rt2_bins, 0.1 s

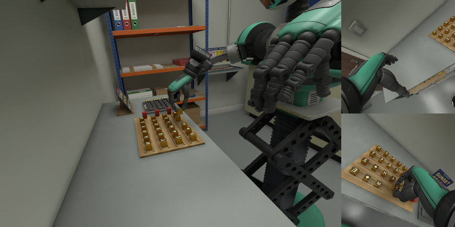R 483 -56 81, 0 0 -100, 100 6 0, 6, tips 15 31 124, 16 61 125, 6 44 68, -10 40 60, -21 40 54. L 402 360 235, 0 0 -100, -100 0 0, 96, tips 15 12 123, 21 -106 124, 4 -106 125, -12 -107 122, -28 -104 102. Camera 623 563 317, -15 -91 -37, -98 19 -8

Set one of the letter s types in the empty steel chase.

0 133 113 132 126 127 128 255 128 128 128 128 128 128 128 128 128 128 128 128 128 128 128 128 128 128 128 128 128 0 128 128 128 128 128 128 128 128 128 128 128 128 128 128 128
